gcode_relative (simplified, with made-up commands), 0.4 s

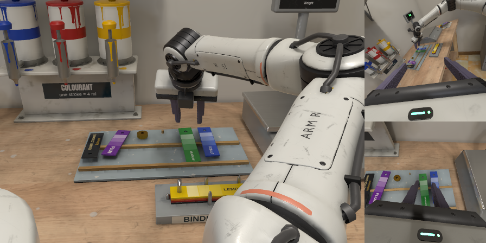R 669 -444 97, 55 -23 -80, -40 -92 -1, 42. L 362 15 279, 39 -84 -38, -91 -29 -30, 128. Camera -45 -192 458, 85 -28 -44, -31 -95 1

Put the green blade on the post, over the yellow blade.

T1 G91 G1 X29.8 Y-7.2 Z-12.5 A-0.4 B-0.4 C11.5 S41.8
